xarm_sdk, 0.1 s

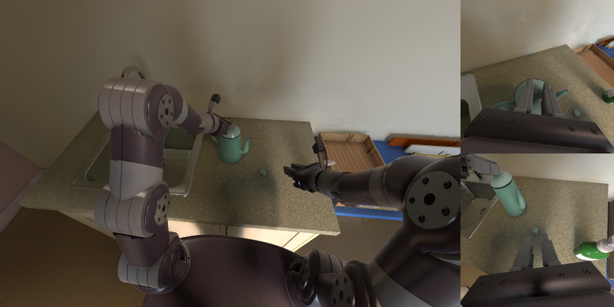R 386 -152 189, 64 37 -67, 50 -87 0, 21. L 573 86 202, 68 -44 -59, -54 -84 0, 20. Base. Camera 17 10 712, 61 8 -78, 13 -99 0
right.set_servo_cartesian([386.0, -152.1, 189.3, -179.9, -48.0, 29.9])
right.set_gripper_position(186)
left.set_servo_cartesian([572.7, 85.5, 201.6, -179.9, -54.1, -32.8])
left.set_gripper_position(185)
base.move(0.0, 0.0, 0.0)

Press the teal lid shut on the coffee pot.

right.set_servo_cartesian([386.1, -152.1, 189.0, -179.8, -48.1, 29.8])
left.set_servo_cartesian([572.4, 85.4, 201.5, -179.8, -53.9, -32.8])
base.move(0.1, 0.1, 0.0)
